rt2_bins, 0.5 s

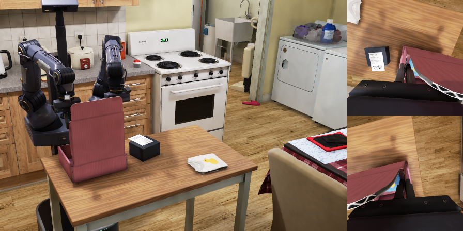R 539 -132 262, 9 -1 -100, -12 -99 -1, 5. L 538 98 262, 9 1 -100, 13 -99 0, 5. Base. Camera 2041 -494 943, -79 47 -38, 50 87 3

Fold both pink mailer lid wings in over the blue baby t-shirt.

0 130 135 128 126 119 97 238 129 121 128 129 119 158 238 128 128 128
